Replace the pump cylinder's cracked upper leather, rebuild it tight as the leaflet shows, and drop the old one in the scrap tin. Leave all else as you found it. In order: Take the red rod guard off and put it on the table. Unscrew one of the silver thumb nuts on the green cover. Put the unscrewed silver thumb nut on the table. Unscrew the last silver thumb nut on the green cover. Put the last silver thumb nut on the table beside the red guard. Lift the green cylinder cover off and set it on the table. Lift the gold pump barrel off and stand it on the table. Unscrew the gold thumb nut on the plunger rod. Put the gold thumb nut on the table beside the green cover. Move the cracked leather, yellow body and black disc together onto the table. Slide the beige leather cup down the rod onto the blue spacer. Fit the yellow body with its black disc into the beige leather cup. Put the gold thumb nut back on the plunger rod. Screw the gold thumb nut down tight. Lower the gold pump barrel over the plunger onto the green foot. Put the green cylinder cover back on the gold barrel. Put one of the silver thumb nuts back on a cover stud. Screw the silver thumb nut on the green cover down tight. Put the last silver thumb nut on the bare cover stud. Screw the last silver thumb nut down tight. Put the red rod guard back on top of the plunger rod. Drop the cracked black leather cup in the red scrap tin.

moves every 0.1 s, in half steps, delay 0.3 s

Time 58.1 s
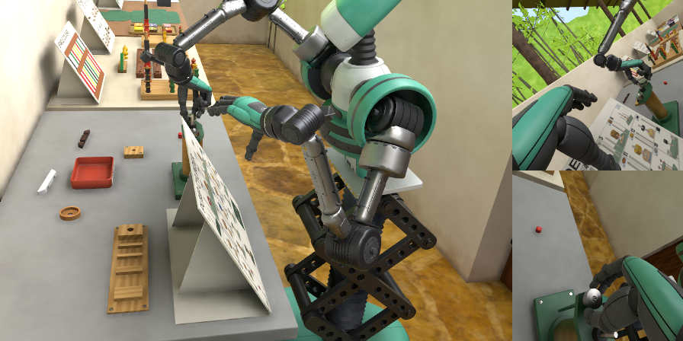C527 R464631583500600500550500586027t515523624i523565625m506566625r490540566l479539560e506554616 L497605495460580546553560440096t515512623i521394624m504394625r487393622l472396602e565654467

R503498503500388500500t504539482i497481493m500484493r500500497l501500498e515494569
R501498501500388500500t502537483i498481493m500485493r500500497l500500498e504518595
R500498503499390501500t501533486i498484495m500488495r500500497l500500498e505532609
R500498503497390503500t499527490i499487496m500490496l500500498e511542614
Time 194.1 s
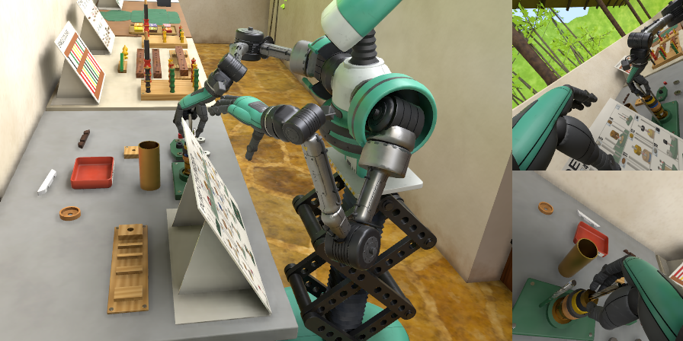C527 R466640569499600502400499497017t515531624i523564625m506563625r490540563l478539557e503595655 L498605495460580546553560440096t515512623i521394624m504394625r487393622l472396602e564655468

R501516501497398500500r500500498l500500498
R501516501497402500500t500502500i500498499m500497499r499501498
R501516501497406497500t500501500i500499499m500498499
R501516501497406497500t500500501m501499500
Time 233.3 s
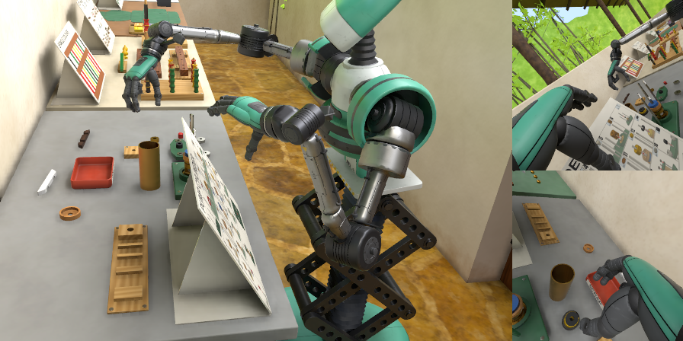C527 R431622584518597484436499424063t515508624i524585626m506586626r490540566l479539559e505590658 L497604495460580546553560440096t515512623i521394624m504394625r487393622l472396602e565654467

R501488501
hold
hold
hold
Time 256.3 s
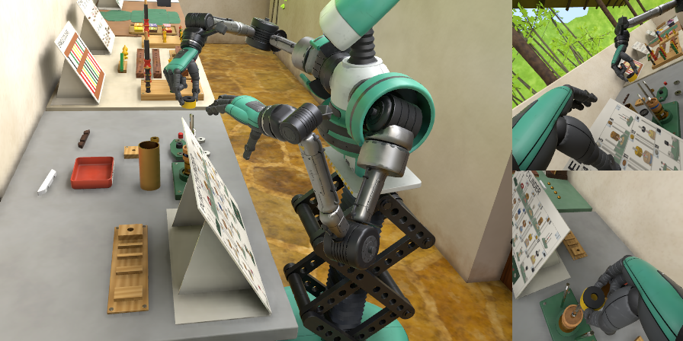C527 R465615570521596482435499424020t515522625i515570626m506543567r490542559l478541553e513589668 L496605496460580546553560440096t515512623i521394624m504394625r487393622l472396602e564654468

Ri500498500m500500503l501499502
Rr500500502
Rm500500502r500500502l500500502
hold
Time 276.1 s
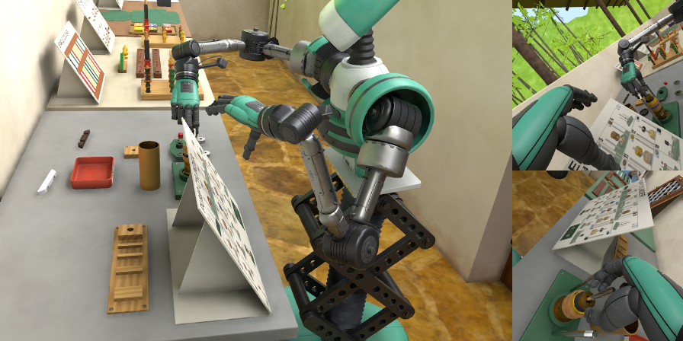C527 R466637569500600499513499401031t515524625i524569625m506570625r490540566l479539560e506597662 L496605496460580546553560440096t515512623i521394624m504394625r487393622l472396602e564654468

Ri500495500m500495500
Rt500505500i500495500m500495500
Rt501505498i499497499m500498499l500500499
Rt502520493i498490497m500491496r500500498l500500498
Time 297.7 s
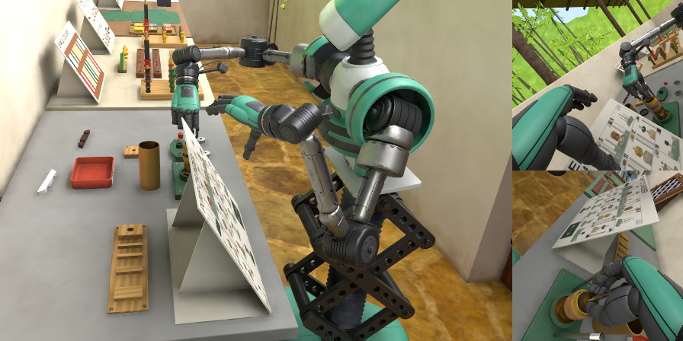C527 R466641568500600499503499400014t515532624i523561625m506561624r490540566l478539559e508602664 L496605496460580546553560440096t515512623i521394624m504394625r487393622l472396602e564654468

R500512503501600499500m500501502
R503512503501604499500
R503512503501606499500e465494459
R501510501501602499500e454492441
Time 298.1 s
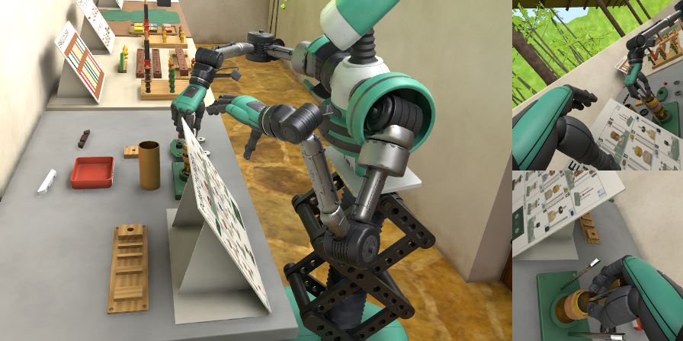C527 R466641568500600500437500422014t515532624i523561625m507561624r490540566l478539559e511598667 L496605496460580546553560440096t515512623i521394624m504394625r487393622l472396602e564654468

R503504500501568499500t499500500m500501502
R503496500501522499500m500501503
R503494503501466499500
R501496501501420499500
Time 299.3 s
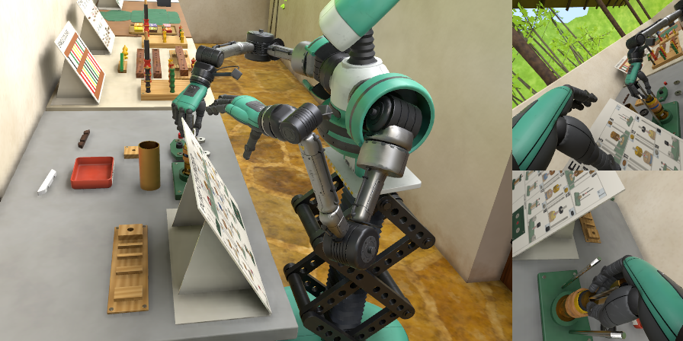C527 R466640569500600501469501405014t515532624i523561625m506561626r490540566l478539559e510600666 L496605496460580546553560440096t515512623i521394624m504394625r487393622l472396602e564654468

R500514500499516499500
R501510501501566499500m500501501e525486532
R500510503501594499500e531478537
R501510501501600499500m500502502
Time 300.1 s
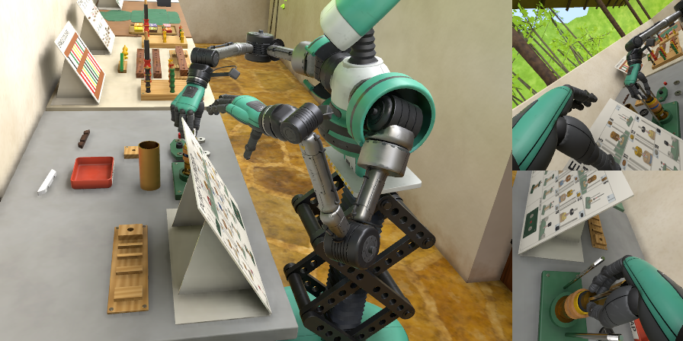C527 R466641568500600500448500415013t515532624i523561625m506561624r490540566l478539559e511598667 L497605496460580546553560440096t515512623i521394624m504394625r487393622l472396602e564654468

R501510501501598499500m500503503e456492442
R503502500501560499500
R503494500501512499500
R501496501500456500500
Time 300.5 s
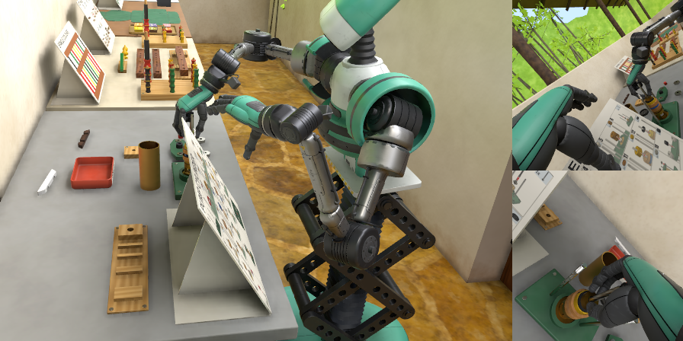C527 R466641569500600499404500472013t515532625i523561625m506560624r490540566l478539559e505597659 L496605496460580546553560440096t515512623i521394624m504394625r487393622l472396602e564654468

R500498500500414500500t500500499
R501498501500398500500
R500498500497398500500e532504539
R499498499496400499500m501500500
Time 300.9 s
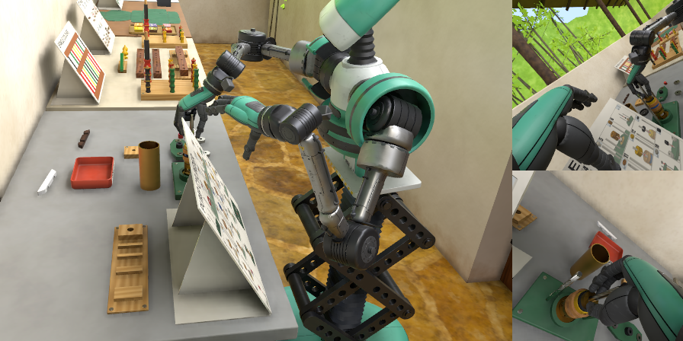C527 R466640569501600500406501466014t515532625i523561625m506562626r490540566l478539559e508597663 L496605496460580546553560440096t515512623i521394624m504394625r487393622l472396602e564654468

R499498499497402500500m501500499
R500498500497398500500m500499499
R500498500497398500500
R499498499496428499500
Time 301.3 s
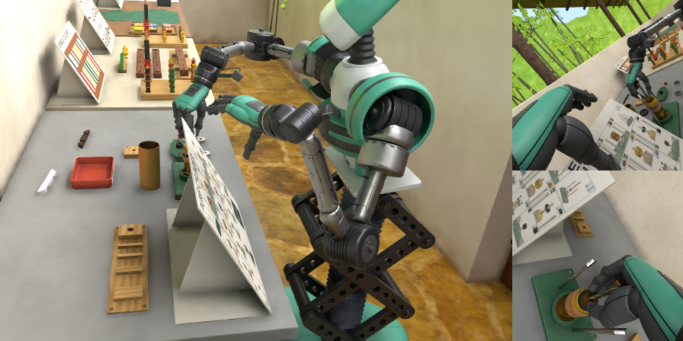C527 R466640569501600501455501411014t515532624i523561625m507563627r490540566l478539559e511599667 L496605496460580546553560440096t515512623i521394624m504394625r487393622l472396602e564654468

R499498499497470500500
hold
R503498500500500500500
hold
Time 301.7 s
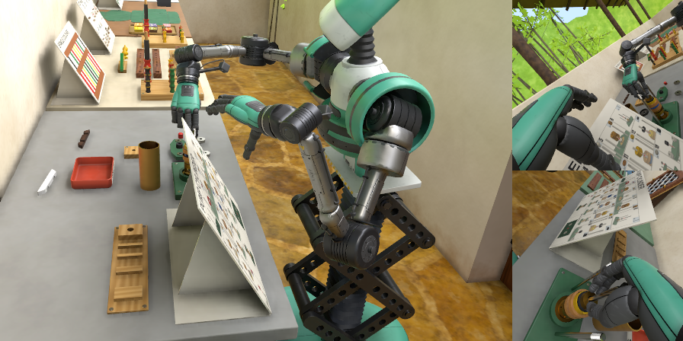C527 R466640568501600500513500401014t515532624i523561625m506562626r490540566l478539559e506602661 L496605496460580546553560440096t515512623i521394624m504394625r487393622l472396602e564654468

R500508500
R499518501500504500500e503496506
R499516501500536500500
R500512503501576499500
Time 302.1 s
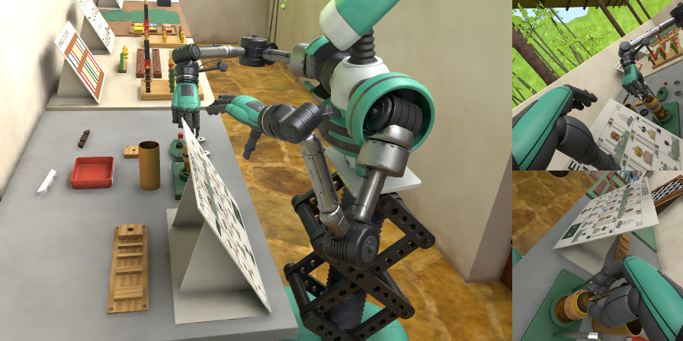C527 R466640568500600500514500401014t515532624i523561625m506562626r490540566l478539559e506602661 L496605496460580546553560440096t515512623i521394624m504394625r487393622l472396602e564654468

R502512504503596497500
R500512503503598497500
R500512503501598499500
R501512501501598499500t500500501m500501502
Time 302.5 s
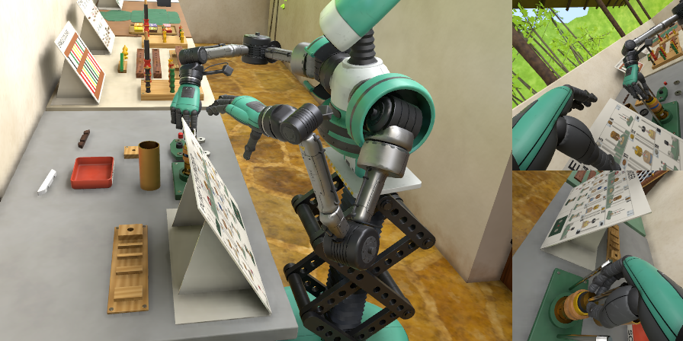C527 R466641568500600499477499403014t515532624i523561625m506561624r490540566l478539559e511599667 L497605496460580546553560440096t515512623i521394624m504394625r487393622l472396602e564654468

R503512503501600499500
R503512503501604499500e460492449
R501508501501592499500e457490443
R503500500501552499500m500501502e473492461
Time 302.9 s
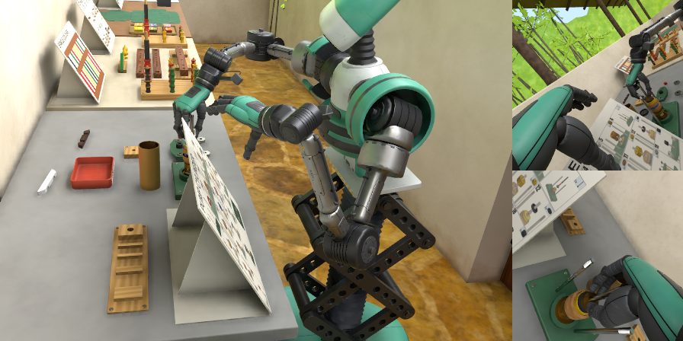C527 R466641568500600499419499442014t515532624i523561625m506561624r490540566l478539559e509598665 L496605496460580546553560440096t515512623i521394624m504394625r487393622l472396602e564654468

R501494501501500499500t501500500m500501502
R501494501501444499500
R503498503501408499500m500500499
R501498501500398500500m500499498
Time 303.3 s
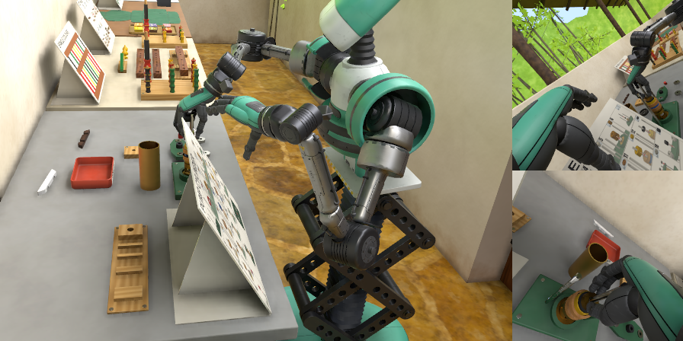C527 R466640568500600499401500488014t515532625i523561625m506562626r490540566l478539559e504596658 L496605496460580546553560440096t515512623i521394624m504394625r487393622l472396602e564654468

R500498500497398500500m500499499e526504530
R499496499497400500500
R497496500496402502500
R499496499497400500500
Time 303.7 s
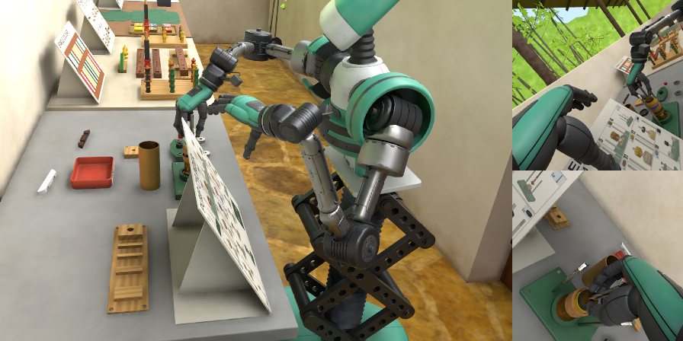C527 R466640569501600501428501430014t515533625i523561625m506562625r490540566l478539559e511598667 L496604496460580546553560440096t515512623i521394624m504394625r487393622l472396602e564654468

R500498500497402500500
R500508500497434500500
R501520499499480499500
R500518500501534499500e513492518
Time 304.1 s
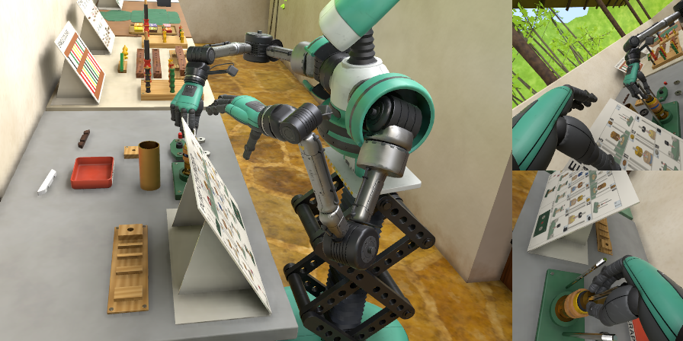C527 R466640569500600501494501400014t515533625i523561625m506561625r490540566l478539559e507601663 L496605496460580546553560440096t515512623i521394624m504394625r487393622l472396602e564654468

R500516503501578499500t500500499
R500516503501596499500
R500516503500598497500m500501501
R500516503500596497500m500502502
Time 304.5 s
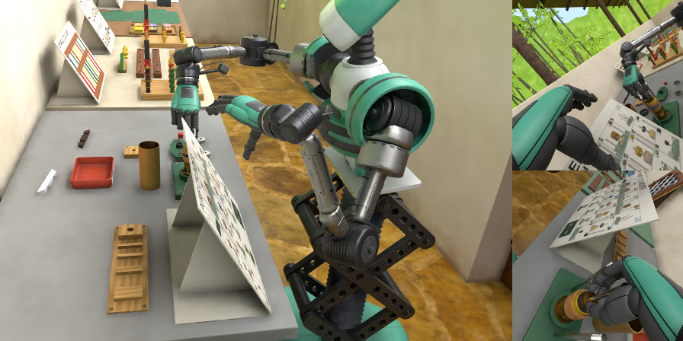C527 R466641568500600500494500400014t515532625i523561625m506560624r490540566l478539559e509600665 L497605496460580546553560440096t515512623i521394624m504394625r487393622l472396602e564654468

R502514504503598497500e488508486
R502516504503602497500t503501500
R500516503501606499500m500502503
R500510503501592499500
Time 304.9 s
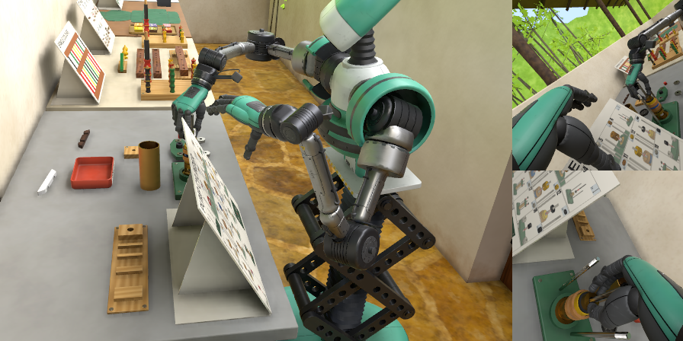C527 R466641568500600499431499428014t513532624i523561625m507561624r490540566l478539559e510599666 L497605496460580546553561440096t515512623i521394624m504394625r487393622l472396602e564654468

R500500503501552499500
R503494503t502502500m499502503
R502494504t500500501
hold
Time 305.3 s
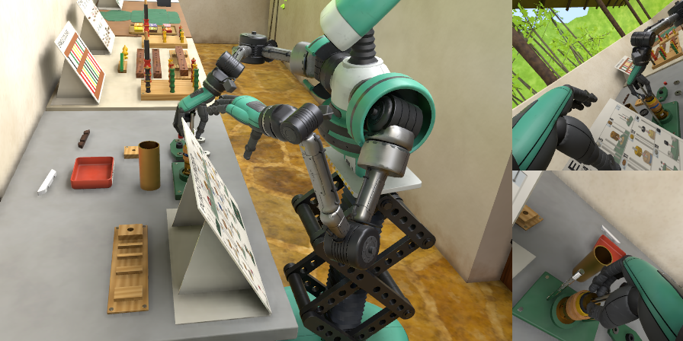C527 R466641568500600499401499486014t515532624i523561625m507561625r490540566l478539559e503599657 L496605496460580546553560440096t515512623i521394624m504394625r487393622l472396602e564654468

R500498500m500499499
Rt499500500m500498498
hold
R500498500i500501500m500500499
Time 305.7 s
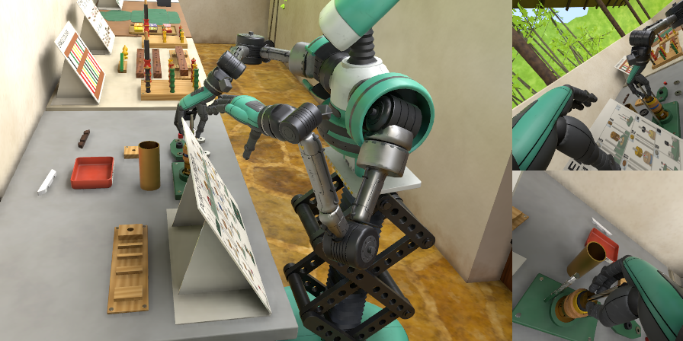C527 R466640569500600500401500489015t516532625i523561625m506563627r490540566l478539559e503599657 L496605496460580546553560440096t515512623i521394624m504394625r487393622l472396602e564654468

R500484500t500494500i500507500m501506500
R500468500t500488500i500512500m501512500
R500446500t500484500i500516500m500516500e498470496
R500428500t500482499i500517500m500517500
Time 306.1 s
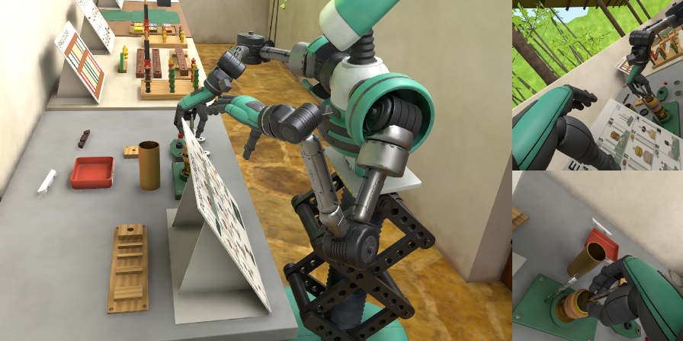C527 R466639569500600500401500489015t515532625i523562625m506562625r490540566l478539559e503598657 L496605496460580546553560440096t515512623i521394624m504394625r487393622l472396602e564654468

R489420498500492500500t500482499i500517500m500517500
R471424492499478499500i500512500m500512500
R443454482499458499500t500493500
R414494474500438500500
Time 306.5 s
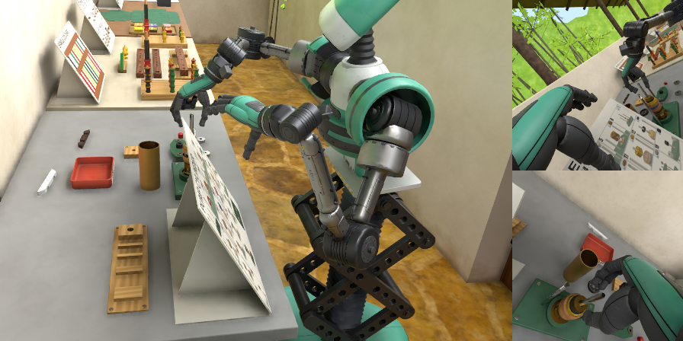C527 R465627569500600500401500489053t515513624i523581625m506581625r490540566l478539559e503592656 L496605496460580546553560440096t515512623i521394624m504394625r487393622l472396602e564654468

R404530473499432501500
R409552475497436503500
R430564481497450503500e490530482
R454568487499466501500
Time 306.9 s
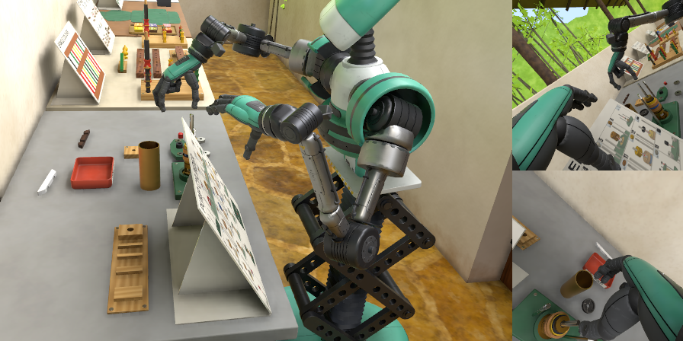C527 R451620564501600501411501455072t515503624i523590625m506590625r490540566l478539559e501594653 L496605496460580546553560440096t515512623i521394624m504394625r487393622l472396602e564654468

R476560494499482501500
R490548496499492501500
R497528500
hold
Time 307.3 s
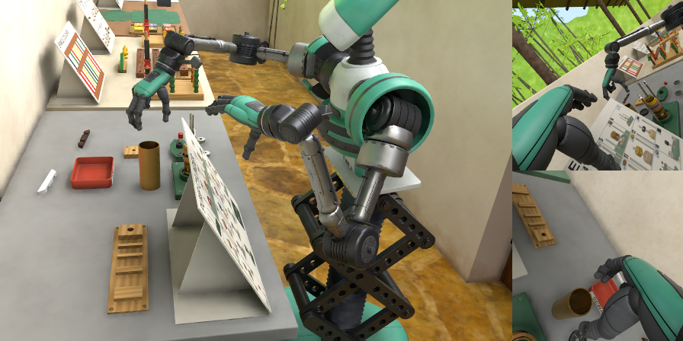C527 R438633560501600500430501428072t515503624i523590625m506590625r490540566l478539559e499600649 L496605496460580546553560440096t515512623i521394624m504394625r487393622l472396602e564654468

hold
R500500500
R500502500
R500514500
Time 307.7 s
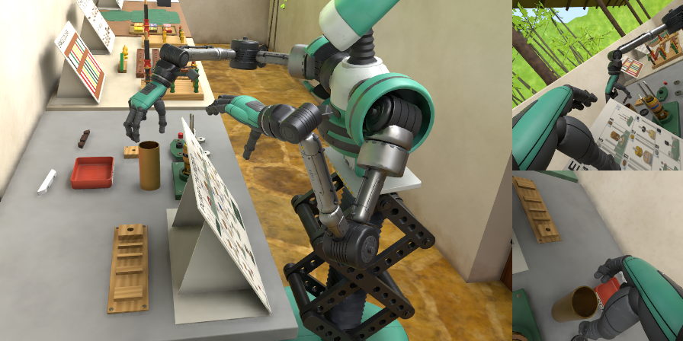C527 R437638560500600500432500427072t515503624i523590625m506590625r490540566l478539559e499602649 L496605496460580546553560440096t515512623i521394624m504394625r487393622l472396602e564654468

R499528501
R499536501
R499534501
R500530500
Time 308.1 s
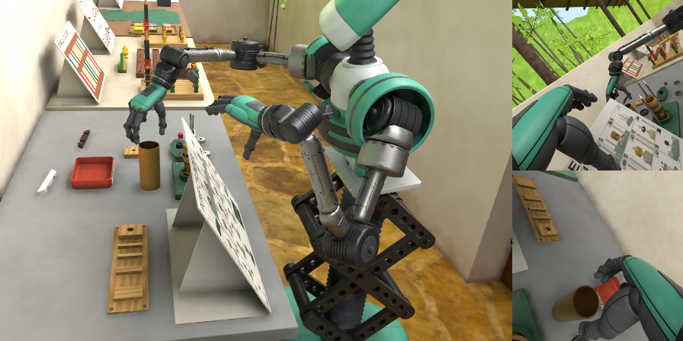C527 R437641560500600500432500427072t515503624i523590625m506590625r490540566l478539559e499603649 L496605496460580546553560440096t515512623i521394624m504394625r487393622l472396602e564654468

R501522499
R503512500
R501504501
hold
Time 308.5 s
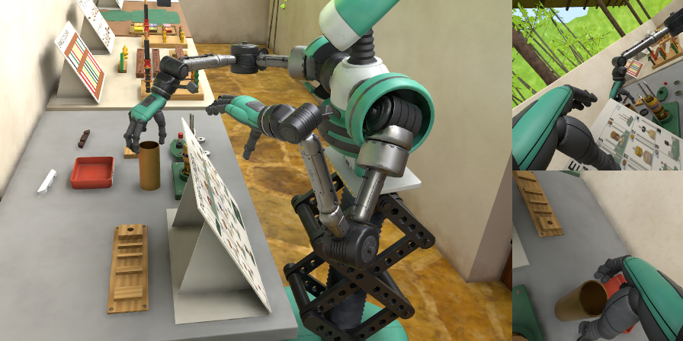C527 R437648560500600500432500427072t515503624i523590625m506590625r490540566l478539559e500606650 L496605496460580546553560440096t515512623i521394624m504394625r487393622l472396602e564654468

R500500500
Rt500502500i500498500m500498500
Rt500506500i500495500m500495500
hold
Rt500505500i500495500m500495500
Rt500505500i500495500m500495500
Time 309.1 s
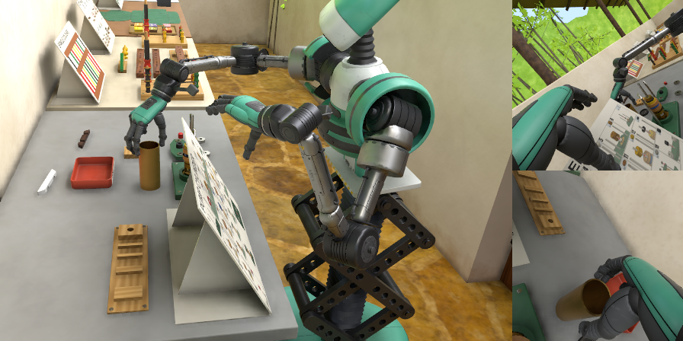C527 R437649560500600500432500427070t515504624i523589625m506589625r490540566l478539559e500606650 L496605496460580546553560440096t515512623i521394624m504394625r487393622l472396602e564654468

Rt500505500i500495500m500495500
Rt500504500i500495500m500495500
Rt500499500i501500500m500495500
Rt500508500i500496500m500496499
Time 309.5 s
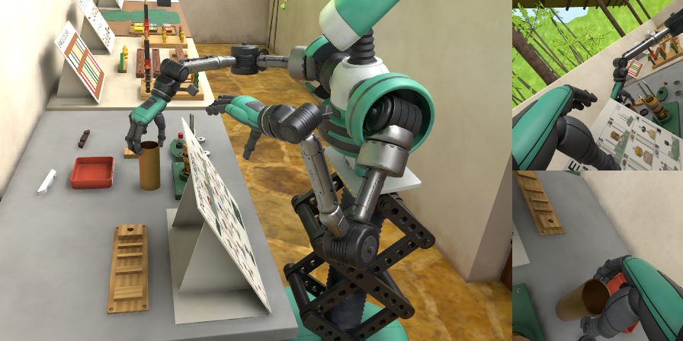C527 R437648560500600500432500427056t515511624i523582625m506583625r490540566l478539559e500606650 L496605496460580546553560440096t515512623i521394624m504394625r487393622l472396602e564654468

Rt501521497i499491499m500492498r500500497l501500498
Rt502532493i499485498m500486496
Rt503531493i499484498r500500497l501500497
Rt503532492i499482497m499483495r500500497
Ri498482497l501500498
R500496500r500500497l500500498
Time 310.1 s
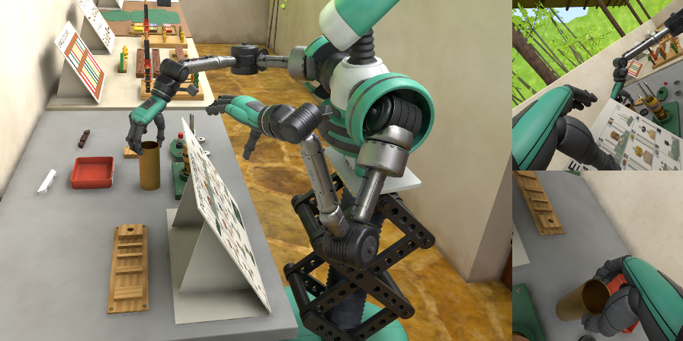C527 R437649560500600500432500427050t515515624i524581625m506580625r490540563l479539557e500606650 L496605496460580546553560440096t515512623i521394624m504394625r487393622l472396602e564654468

R500494500l500500498
R500490500r500501497l500500498
R501476499
R501458499m500484496r500501498l500501498
R503430500e497468500
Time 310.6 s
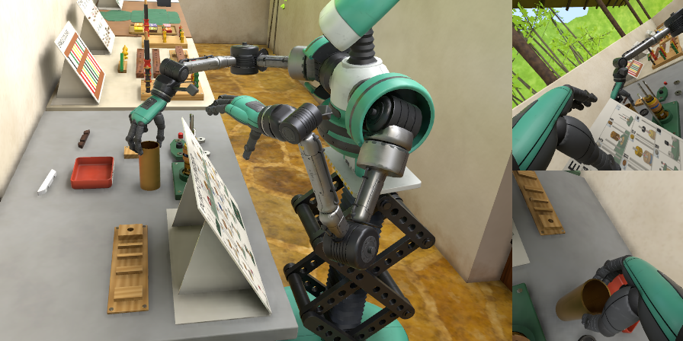C527 R437648560501600500432500427050t515515624i524580625m505579625r490540559l479540554e500606650 L496605496461580546553560440096t515512623i521394624m504394625r487393622l472396602e564654468

R506406503e497458500
R511392505r499501499l500501499e499458499
R517390505e500460500
R524392506e500458497
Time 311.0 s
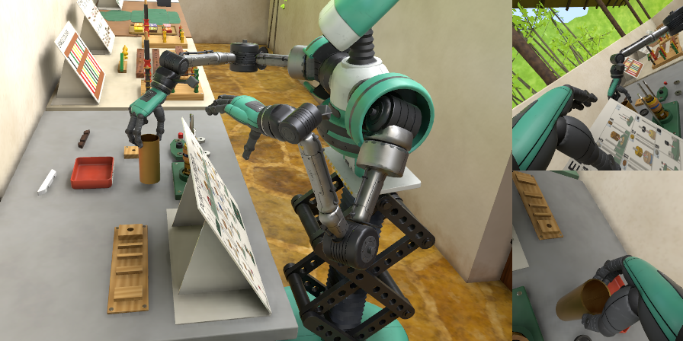C527 R437638560500600500432500427050t515515624i523580625m506579625r491541557l479540552e499600650 L496605496461580546553560440096t515512623i521394624m504394625r487393622l472396602e564654468

R530396509e503460500
R540396513e507460507
R550402517e509462508
R561410519500498500500e513466515
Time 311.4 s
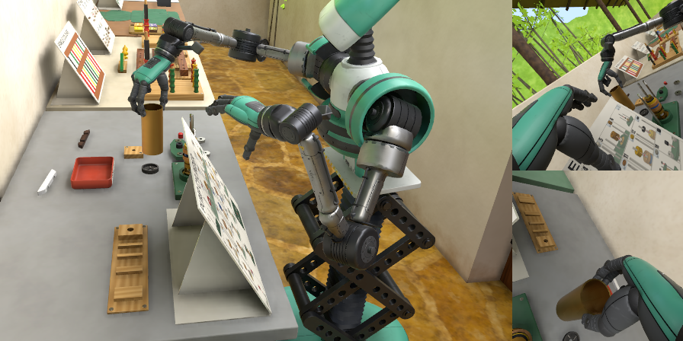C527 R441615562500600500432500427050t515515624i523580625m506579625r490542556l478541551e499592650 L496605496461580546553560440096t515512623i521394624m504394625r487393622l472396602e564654468

R570418522e518470522
R576452524e521484530
R574484523e522498535
R551524515e519510532
